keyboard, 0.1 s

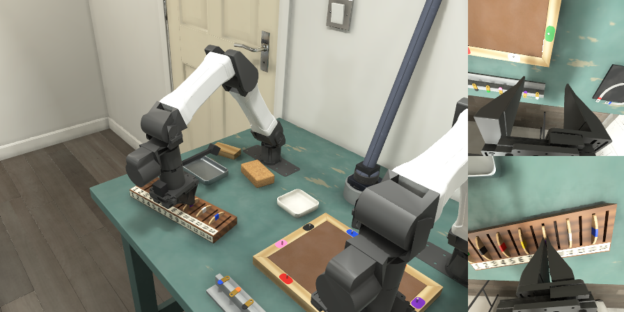R -108 608 808, 7 99 9, 79 0 -62, 3. L 223 540 401, 0 100 4, 58 3 -81, 75. Camera 649, 0 51 86, 100 0 0

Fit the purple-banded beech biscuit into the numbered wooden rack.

R> d1 f3 w1 x3
